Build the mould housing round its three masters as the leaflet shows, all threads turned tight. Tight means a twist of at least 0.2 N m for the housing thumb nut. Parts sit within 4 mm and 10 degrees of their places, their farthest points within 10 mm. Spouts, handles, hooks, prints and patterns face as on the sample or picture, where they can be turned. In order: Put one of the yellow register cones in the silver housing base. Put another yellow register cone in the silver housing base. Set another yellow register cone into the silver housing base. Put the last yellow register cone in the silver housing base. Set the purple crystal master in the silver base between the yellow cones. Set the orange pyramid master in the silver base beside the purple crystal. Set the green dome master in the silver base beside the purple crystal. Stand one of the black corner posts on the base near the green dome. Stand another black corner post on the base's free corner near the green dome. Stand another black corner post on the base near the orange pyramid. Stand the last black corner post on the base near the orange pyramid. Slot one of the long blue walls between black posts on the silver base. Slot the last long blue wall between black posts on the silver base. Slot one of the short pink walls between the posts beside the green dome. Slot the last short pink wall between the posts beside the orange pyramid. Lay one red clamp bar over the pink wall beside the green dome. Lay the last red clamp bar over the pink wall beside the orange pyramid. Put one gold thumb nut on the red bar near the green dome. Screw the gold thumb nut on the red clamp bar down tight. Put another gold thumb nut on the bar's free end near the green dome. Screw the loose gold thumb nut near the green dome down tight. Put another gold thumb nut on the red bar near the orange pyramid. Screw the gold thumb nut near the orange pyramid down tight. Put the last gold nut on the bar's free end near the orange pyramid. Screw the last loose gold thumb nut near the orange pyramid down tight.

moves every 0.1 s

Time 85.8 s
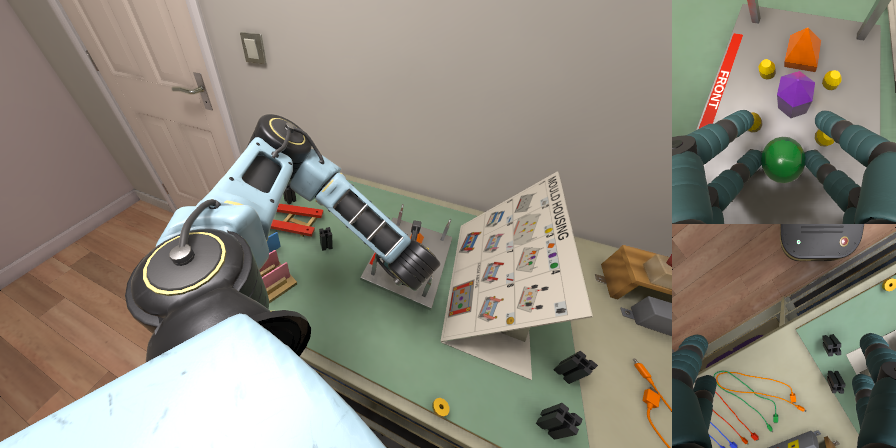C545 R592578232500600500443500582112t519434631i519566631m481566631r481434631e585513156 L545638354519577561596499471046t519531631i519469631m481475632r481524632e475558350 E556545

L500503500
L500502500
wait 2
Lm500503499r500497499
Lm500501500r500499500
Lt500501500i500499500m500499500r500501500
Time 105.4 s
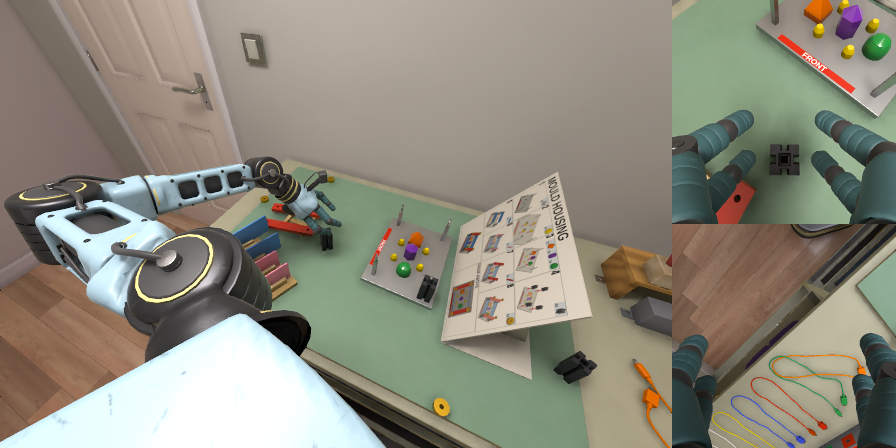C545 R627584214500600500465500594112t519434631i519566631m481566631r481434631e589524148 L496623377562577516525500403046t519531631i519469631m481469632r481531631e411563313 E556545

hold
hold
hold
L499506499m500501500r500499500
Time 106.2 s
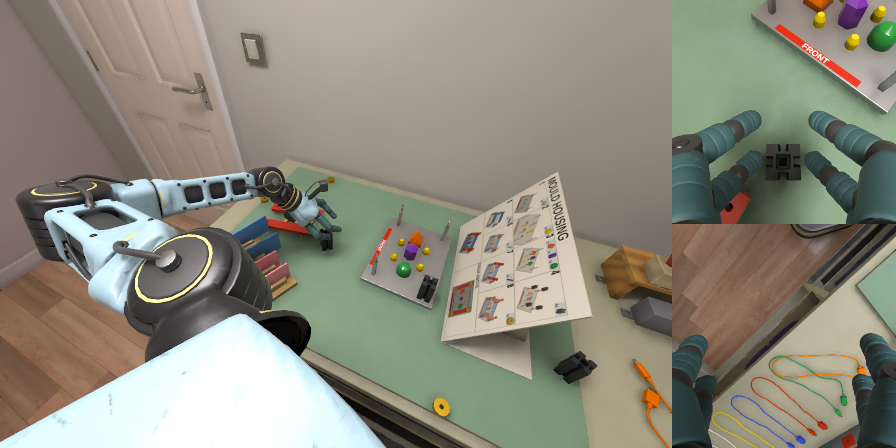C545 R627585214500600500465500594112t519434631i519566631m481566631r481434631e589524148 L496630377563576516524500403031t519524630i519477630m481477630r481523630e412563314 E556545

L499515499i500497501r500503501
L499510499
L499506499
hold
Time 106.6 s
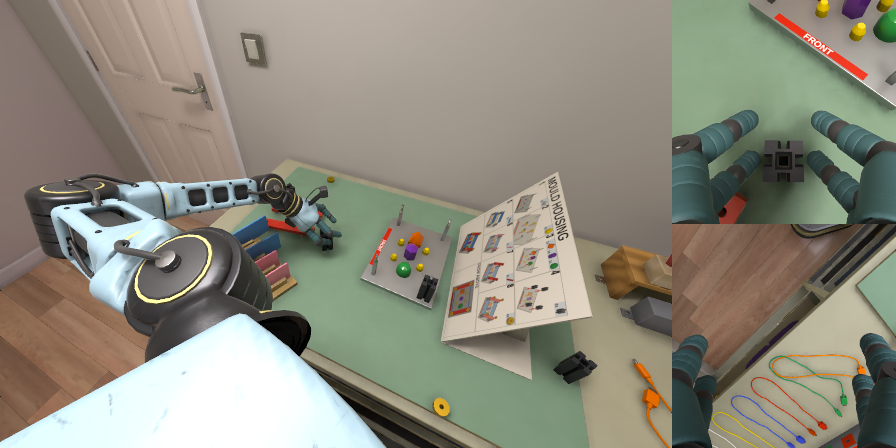C545 R627584214500600500465500594112t519434631i519566631m481566631r481434631e588524148 L496634377563576516524500403039t519528631i519473631m481472631r481527631e413564316 E556545

hold
hold
Lm500508501r500492500
Lr500490500
Lm500509500r500490500
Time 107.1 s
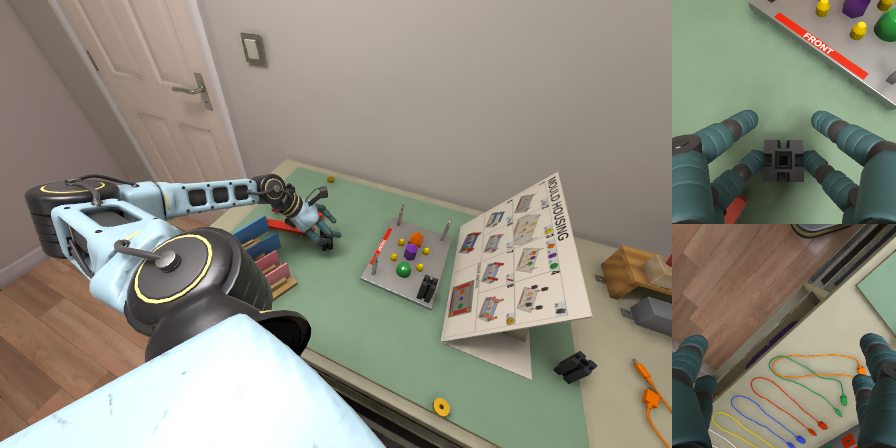C545 R627585214500600500465500594112t519434631i519566631m481566631r481434631e588524148 L496634377563576516524500403040t519528631i519473631m481477632r481521632e413564316 E556545

Lm500507500
Lm500511499r500491499
L500500499m500511498r500488497
Lr500485496
hold
hold
Lr500485495
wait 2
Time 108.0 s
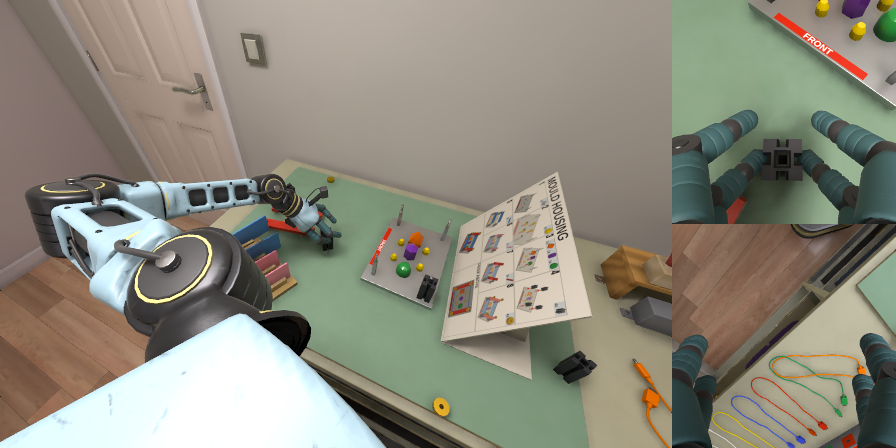C545 R627585214500600500465500594112t519434631i519566631m481566631r481434631e589524148 L496634377563576516524500403040t519528631i519473631m481478633r481519632e413564316 E556545

L500488499500503500500
L502476497500507500500e498501497
L510462491500514500500e499500499
L519456483500519500500e502500504
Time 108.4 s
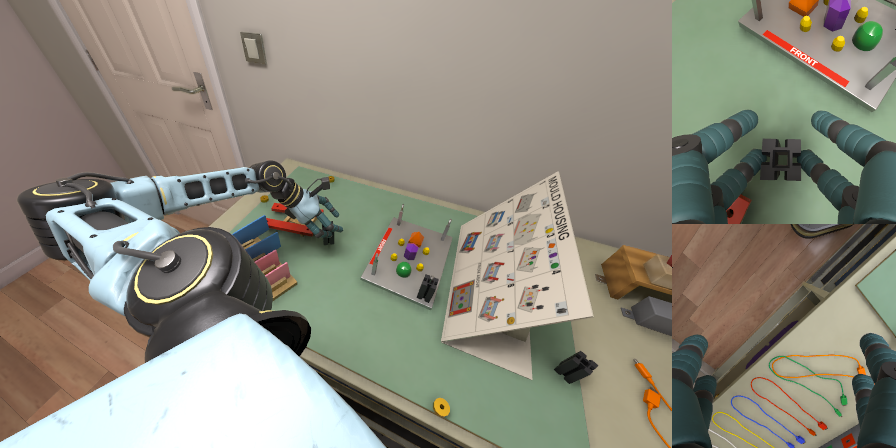C545 R627584214500600500465500594112t519434631i519566631m481566631r481434631e589524148 L498624375564577509514500401040t519528631i519473631m481477633r481519632e412563315 E556545

L528456475500523500500e507500511
L534461469500524500500
L539468465500525500500
L541473462500525500500
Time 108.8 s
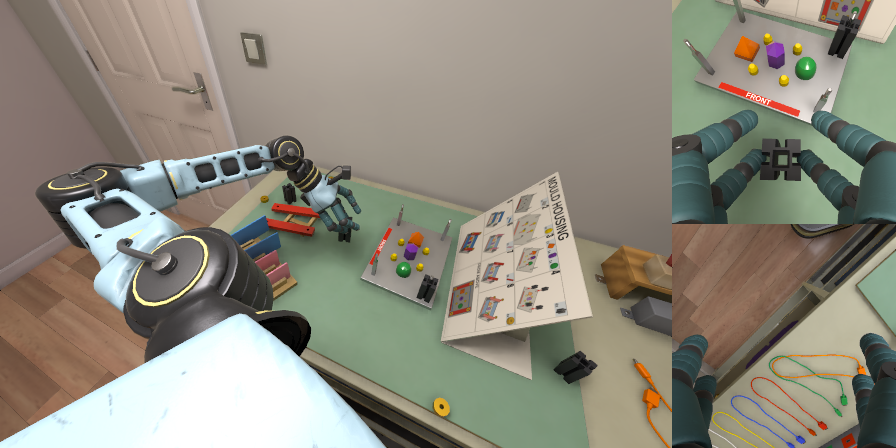C545 R627584214500600500465500594112t519434631i519566631m481566631r481434631e588524148 L510612364563577490485500401040t519528631i519473631m481477633r481519632e415563320 E556545

L543479461500525499500
L542484461499524499500
L536493467499520499500
L527500475500515500500
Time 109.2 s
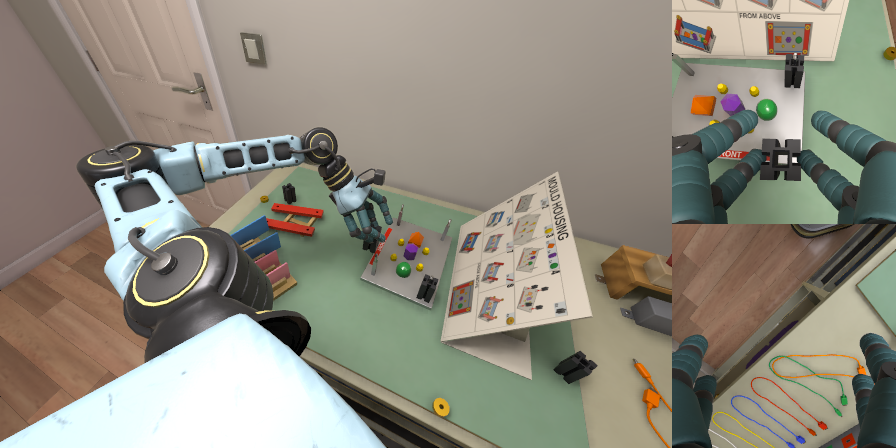C545 R627584214500600500465500594112t519434631i519566631m481566631r481434631e588524148 L523607352559577475460500408040t519528631i519473631m481477633r481519632e423560330 E556545

L515502485500509500500
hold
hold
hold
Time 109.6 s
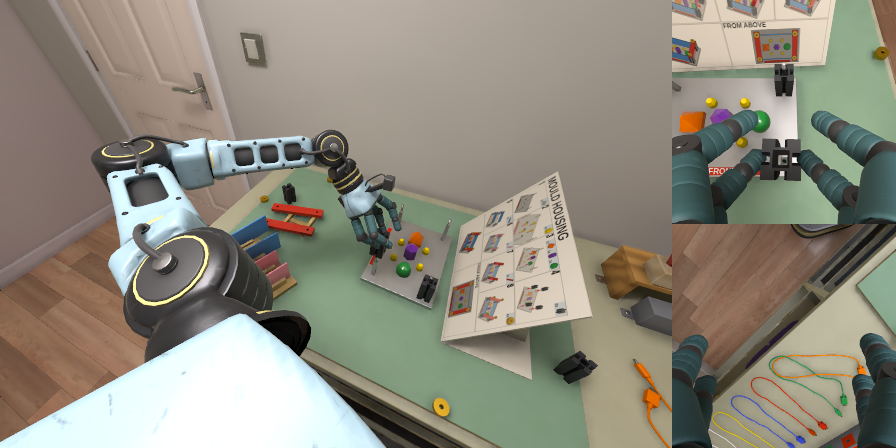C545 R627584214500600500465500594112t519434631i519566631m481566631r481434631e588524148 L527607348557577470453500412040t519528631i519473631m481477633r481519632e426558333 E556545

hold
L499502499501499498500
L498503498501498497500
L497505497501498498500
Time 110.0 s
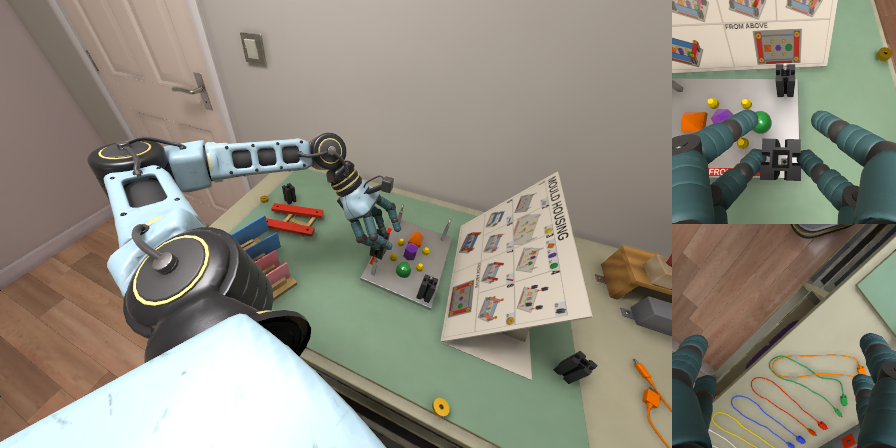C545 R627584214500600500465500594112t519434631i519566631m481566631r481434631e588524148 L527608348559576471454502411040t519528631i519473631m481477633r481519632e425559332 E556545

L497507498501498499500
L498509499
L499509499
L500509499e502504501
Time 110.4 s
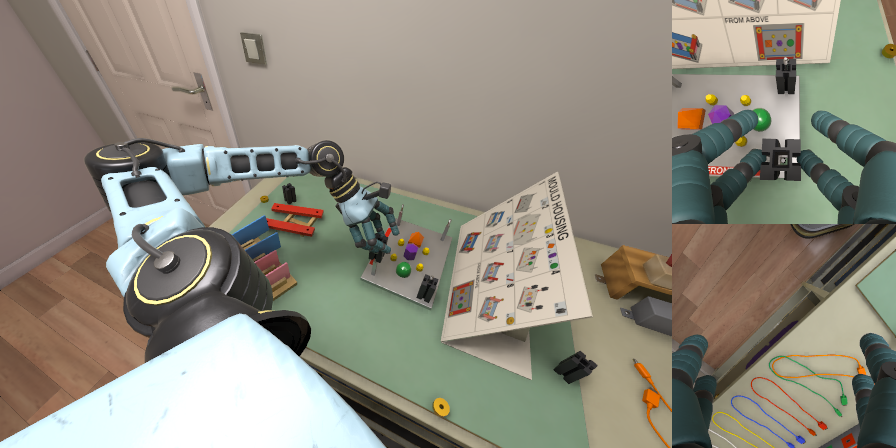C545 R627584214500600500465500594112t519434631i519566631m481566631r481434631e588524148 L527612348559576473456502410040t519528631i519473631m481477633r481519632e425559331 E556545

L499510499
L499510499
L499509499
L500509499
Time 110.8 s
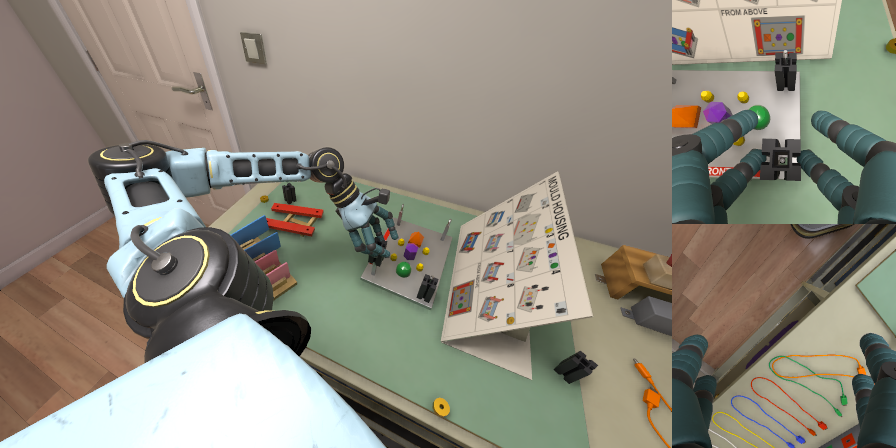C545 R627584214500600500465500594112t519434631i519566631m481566631r481434631e588524148 L527615348559576473455503410040t519528631i519473631m481477633r481519632e425560332 E556545

L499510499
L499513500
L499516500
L499519499
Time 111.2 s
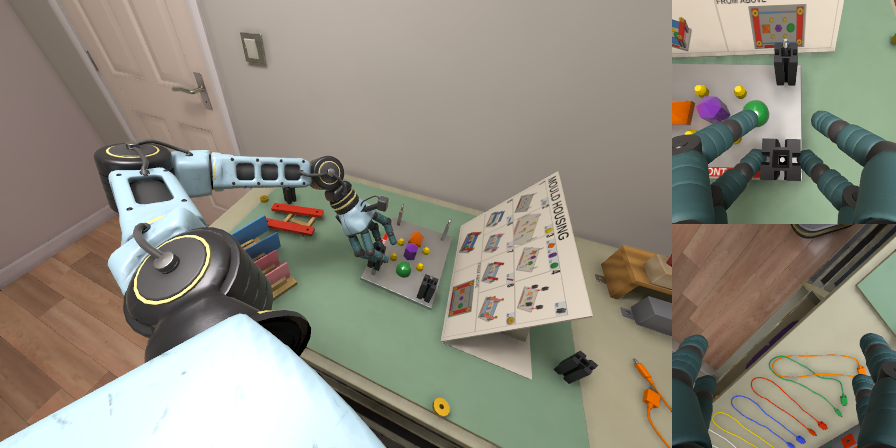C545 R627584214500600500465500594112t519434631i519566631m481566631r481434631e588524148 L527620348559576473456502410040t519528631i519473631m481477633r481519632e426559333 E556545

L500520499
L499519499
L499517499
L499513499
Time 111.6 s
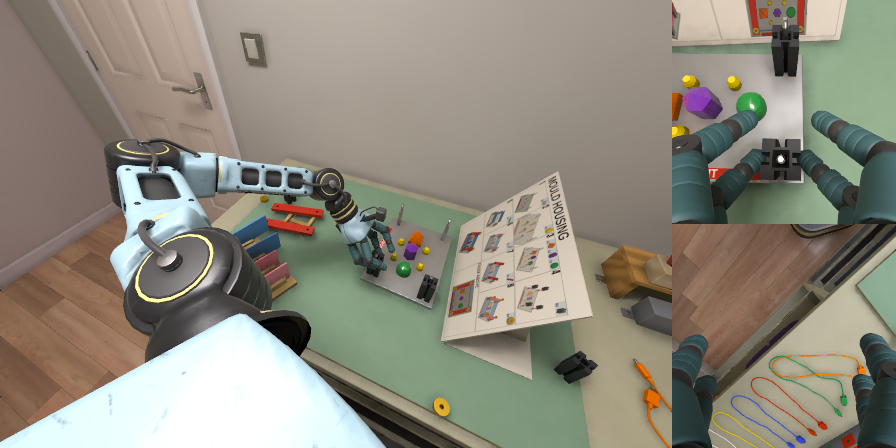C545 R627584214500600500465500594112t519434631i519566631m481566631r481434631e588524148 L527627348559576472455502411040t519528631i519473631m481477633r481519632e428559334 E556545

L499511499
L500507499
L500504499
hold
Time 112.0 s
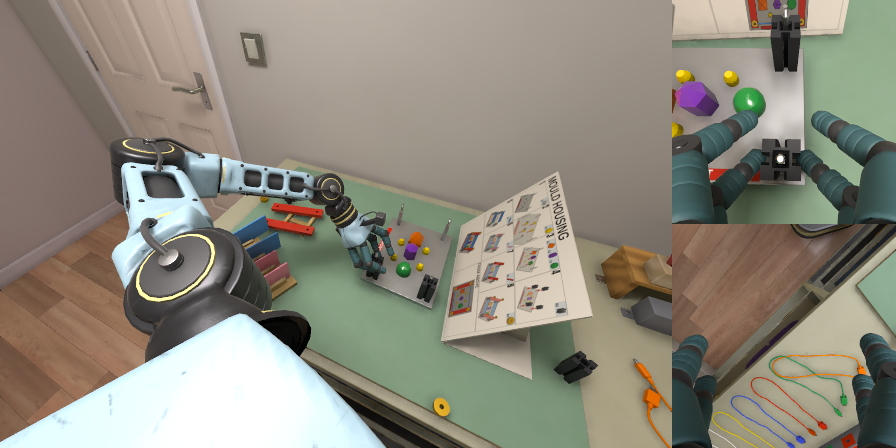C545 R627584214500600500465500594112t519434631i519566631m481566631r481434631e588524148 L527630348559576473456503410040t519528631i519473631m481477633r481519632e429559335 E556545

hold
Lm500509498r500499499
Lm500503499
Lt500501500i500499500m500499500r500501500
Lt500504500i500496500m500496500r500502500
Lt500506500i500494500m500494500r500504500
Lt500502500i500498500m500489498r500513499
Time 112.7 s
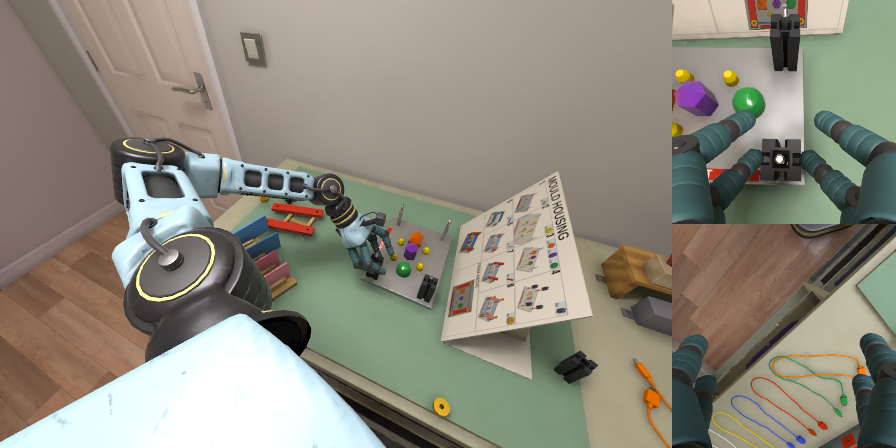C545 R627584214500600500465500594112t519434631i519566631m481566631r481434631e588524148 L527630348559576473456502410044t519530631i519471631m481475633r481521632e429559335 E556545

Lt500499500m500493498r500510499
Lm500497499r500506499
L499498500m500501499
L498490501500497500500
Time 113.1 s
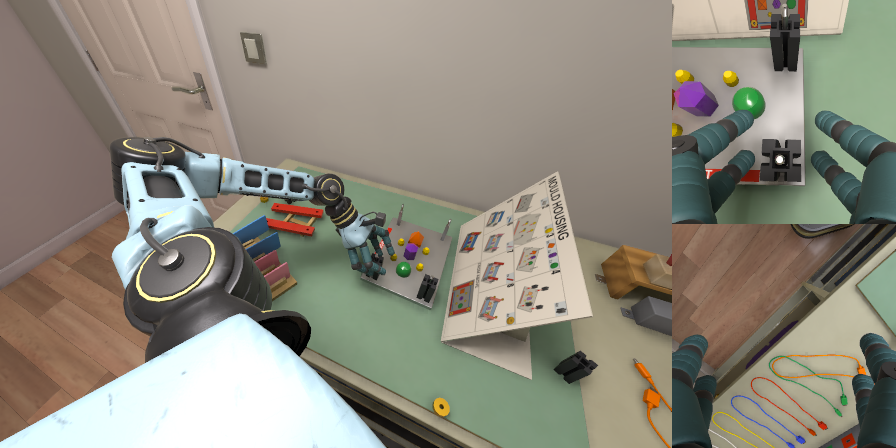C545 R627584214500600500465500594112t519434631i519566631m481566631r481434631e588524148 L527630348559576473456502410046t519531631i519469631m481468631r481531631e429559335 E556545

L496480503500493501500
L488475511501483502500
L480475521501475503500e474505475
L473480529501468504500
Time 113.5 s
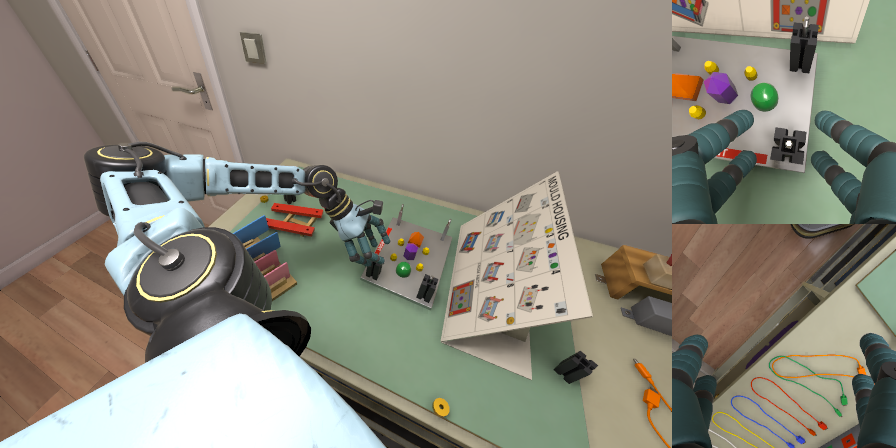C545 R627584214500600500465500594112t519434631i519566631m481566631r481434631e588524148 L523622352561577484472502404046t519531631i519469631m481469631r481531631e422559329 E556545

L470484534501466505500
L468489537500464505500
L467491538499463505500
L466493539499462505500e491499487
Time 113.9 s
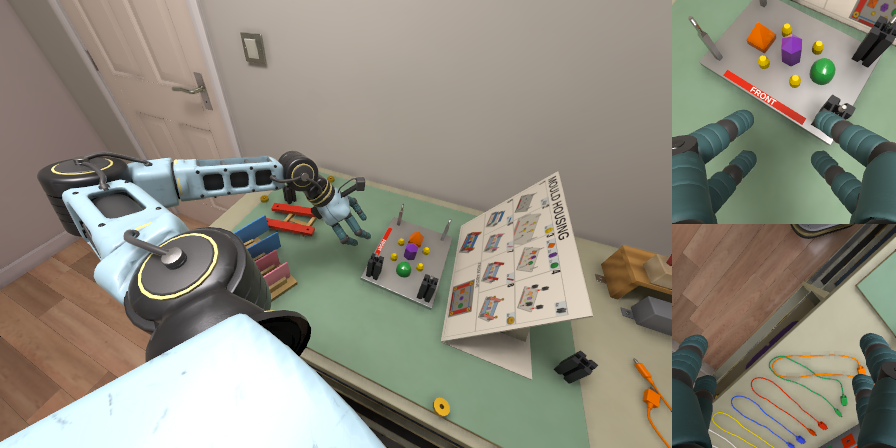C545 R627584214500600500465500594112t519434631i519566631m481566631r481434631e588524148 L514618363559581507509502400046t519531631i519469631m481469631r481531631e416559321 E556545

L465494540498462506500
L465494542498461506500
L464496544497459505500
L463497545496458505500e506499508
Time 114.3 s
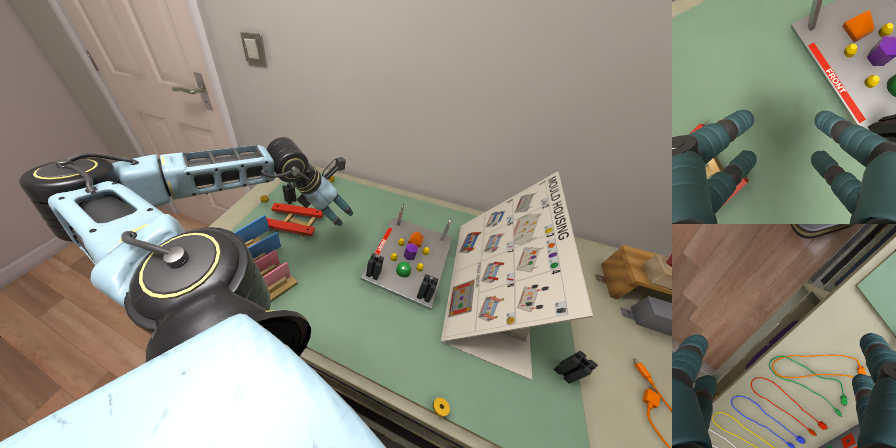C545 R627584214500600500465500594112t519434631i519566631m481566631r481434631e588524148 L499616381542585531558501419046t519531631i519469631m481469631r481531631e415558320 E556545

L462498546496457504500e509500512
L462499547495456504500e513500517
L461500548495456504500
L461501549494456503500
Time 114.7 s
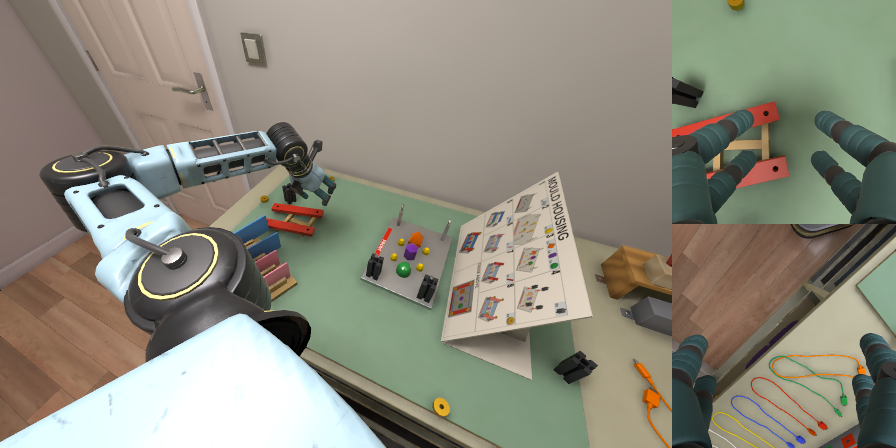C545 R627584214500600500465500594112t519434631i519566631m481566631r481434631e588524148 L487616396522589541589500454045t519531631i519469631m481469631r481531631e418558324 E556545

L461502549494456502500
L461504548494456501500
L461505548494456500500
L461509548494456499500
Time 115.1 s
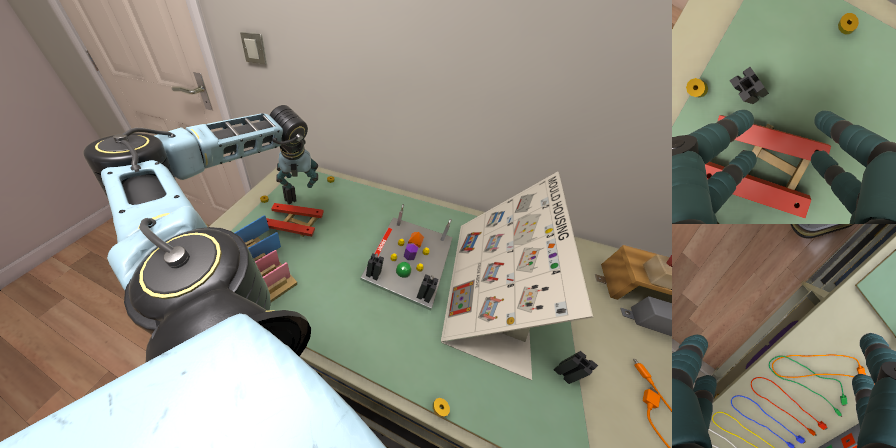C545 R627584214500600500465500594112t519434631i519566631m481566631r481434631e588524148 L471617415496593537599499513045t519531631i519469631m481469631r481531631e427556334 E556545

L463512546494457499500
L471515537496463499500
L480515526498472499500
L489510513500483500500
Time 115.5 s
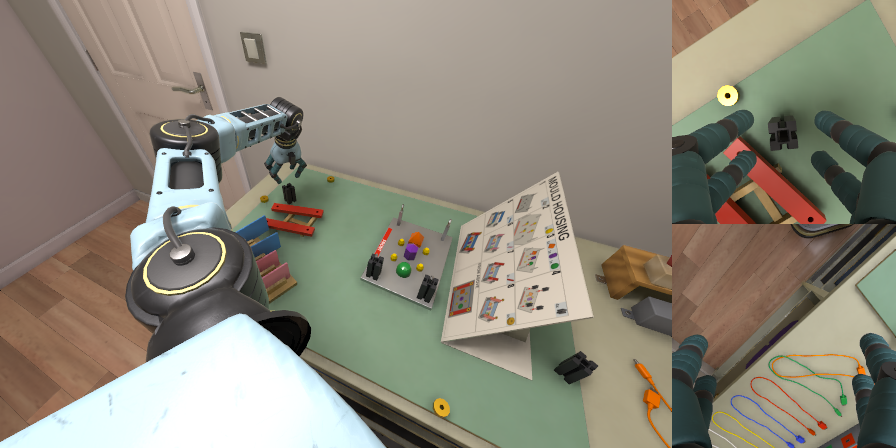C545 R627584214500600500465500594112t519434631i519566631m481566631r481434631e588524147 L459623429483595526583500556045t519531631i519469631m481469631r481531631e443556343 E556545

hold
L499500500
L500499499500500500500
hold
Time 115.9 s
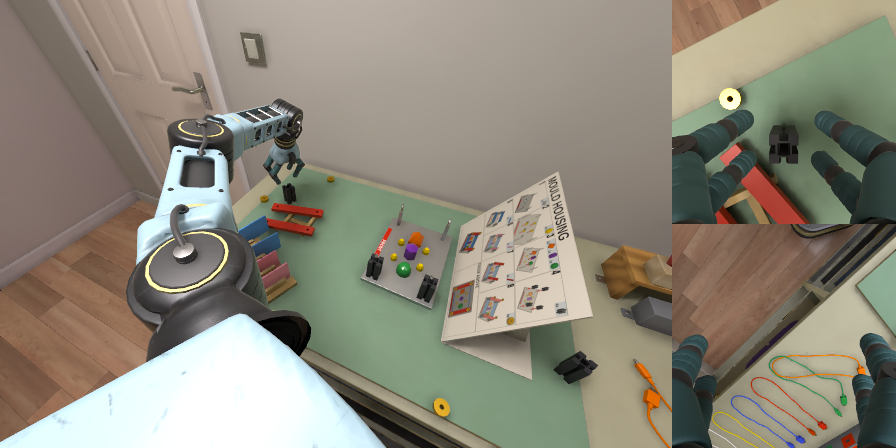C545 R627584214500600500465500594112t519434631i519566631m481566631r481434631e588524147 L458624431481595524579500562045t519531631i519469631m481469631r481531631e447557345 E556545

hold
L500507499i500501500
L500514499t500494499i500510498m500510498r500490498
L500520499501501500500t500497500i500503500m500503500r500497500
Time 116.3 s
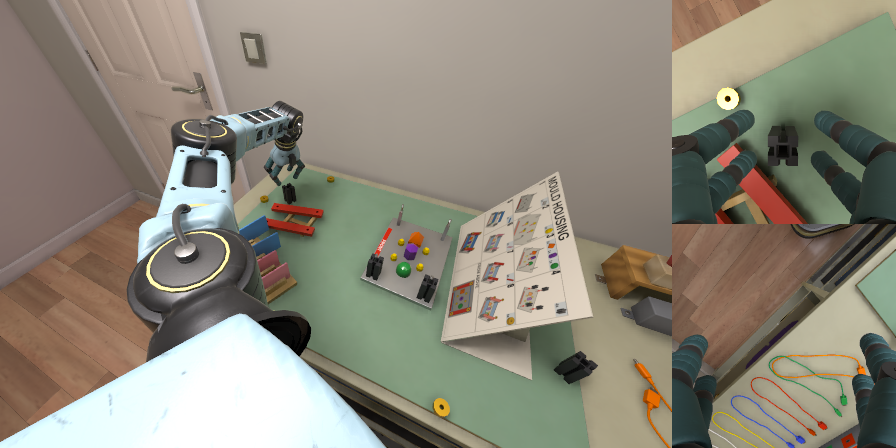C545 R627584214500600500465500594112t519434631i519566631m481566631r481434631e588524147 L458625431481595524579500562045t519531631i519470631m481469631r481531631e447557345 E556545

L500521499t500491498i500513497m500513497r500486497
L500518499t500501501i500498501m500498501r500502501
L500514498
L500509498500500500500
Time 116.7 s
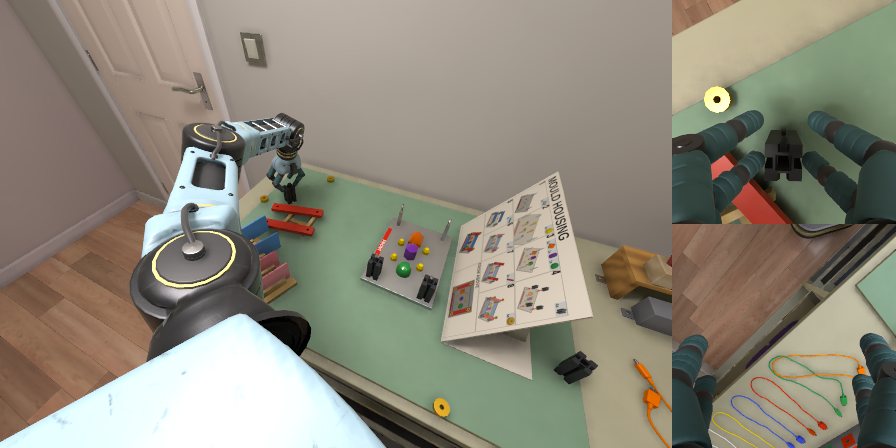C545 R627584214500600500465500594112t519434631i519566631m481566631r481434631e588524147 L458633431481595525579500561035t519526631i519475631m481475630r481525631e449559346 E556545

L500506498
hold
hold
hold
Lm500508500r500492500
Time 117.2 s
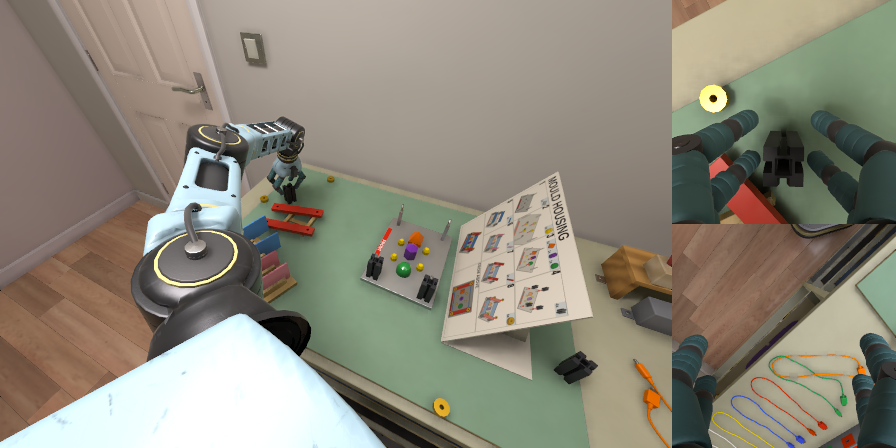C545 R627584214500600500465500594112t519434631i519566631m481566631r481434631e588524147 L458635431481595525579500561039t519528631i519473631m481473631r481528631e450560346 E556545

Lm500509500r500491500
Lm500509500r500490500
Lm500506500
Lm500510500r500490499
Lm500510499r500489498
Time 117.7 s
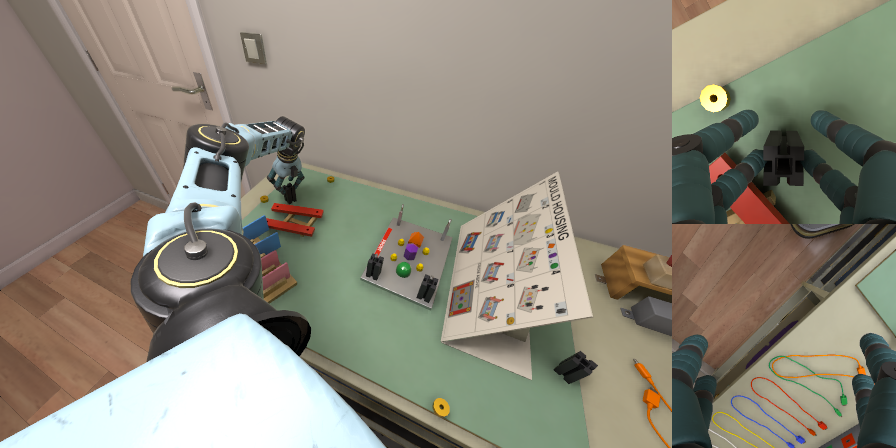C545 R627584214500600500465500594112t519434631i519566631m481566631r481434631e588524147 L458635431481595525579500561039t519528631i519473631m481479633r481521632e450560346 E556545

Lm500510498
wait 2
L502488498500503500500
L508475496500507500500
L522465491500512500500
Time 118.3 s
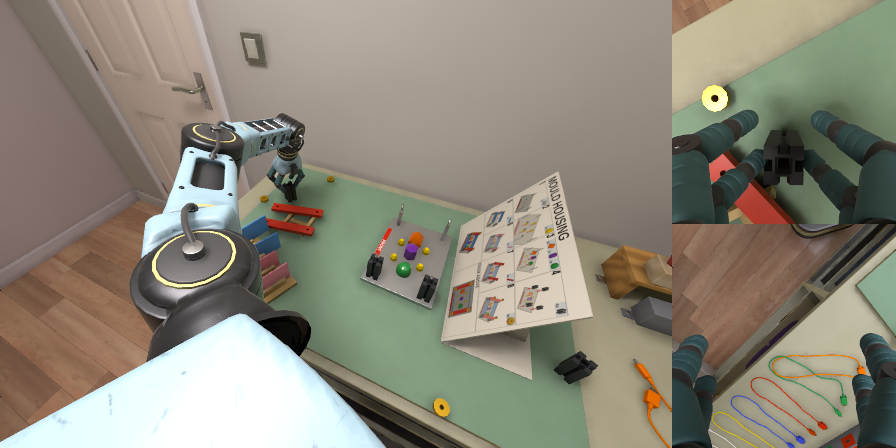C545 R627584214500600500465500594112t519434631i519566631m481566631r481434631e588524147 L459632430482595525581500558039t519528631i519473631m481479633r481521633e448558345 E556545

L536463484500516500500
L549466480500519500500
L555471478500521500500
L558477477500521500500
